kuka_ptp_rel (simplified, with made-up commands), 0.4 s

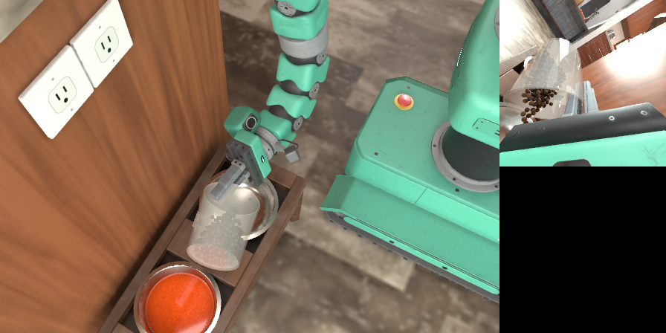R joints -37 31 17 25 -80 -31 94, 423 433 408, 14 99 -1, 29 -3 96, 7. Torso joints 12. Camera 193 707 1219, 23 -39 -89, -88 -48 -1

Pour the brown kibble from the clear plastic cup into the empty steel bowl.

PTP_REL {A1 1.47, A2 2.00, A3 -1.19, A4 -1.48, A5 -0.50, A6 -3.57, A7 4.35}
GRIP(5.4)
